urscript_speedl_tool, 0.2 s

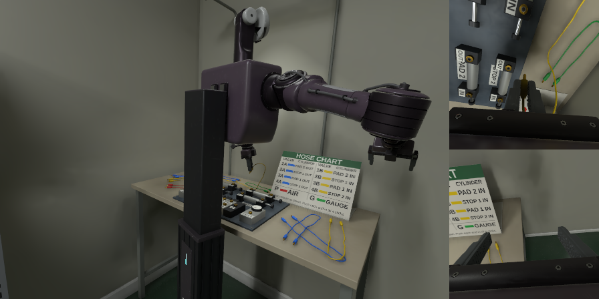R 627 169 830, 45 71 55, 78 0 -63, 110. L 167 328 1313, 20 98 -2, 45 -7 89, 11. Base. Camera 1339, 1 16 99, 100 -4 0

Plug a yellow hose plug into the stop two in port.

speedl(in_tool([0.000, 0.000, 0.000, 0.00, 0.00, 0.00]), a=5) # right
rq_move(0) # right
speedl(in_tool([-0.253, -0.112, 0.052, 0.05, -0.82, -0.15]), a=5) # left
rq_move(254) # left
set_base([0.000, 0.000, 0.00])
